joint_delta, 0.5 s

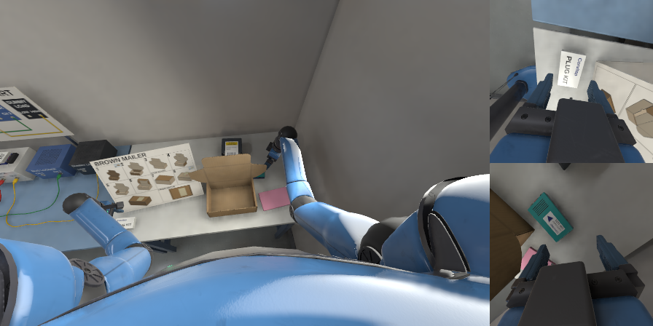R joints 3 21 77 13 -93 -58, 584 -198 119, 10 21 -97, 83 -56 -4, 94. L joints 49 14 81 0 -95 39, 370 551 77, 0 0 -100, 100 -2 0, 69. Torso joints 830. Base. Camera 98 -8 901, 52 -6 -85, -12 -99 0

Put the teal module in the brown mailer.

R486510425543541301500 L500500500500500500499 B500500500
